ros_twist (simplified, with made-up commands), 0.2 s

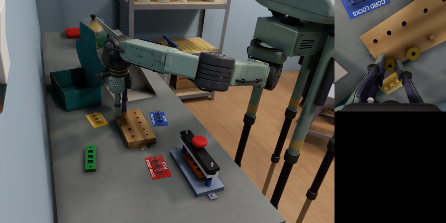R 723 -147 55, 0 0 -100, 48 88 0, 25. Base. Camera 920 764 611, -34 -79 -51, -93 35 7

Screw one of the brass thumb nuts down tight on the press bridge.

twist: {linear: {x: -0.002, y: 0.020, z: 0.113}, angular: {x: -0.07, y: -0.18, z: 0.05}}
gripper: {position: 0.000}
cmd_vel: {linear: {x: 0.000, y: 0.000}, angular: {z: 0.00}}
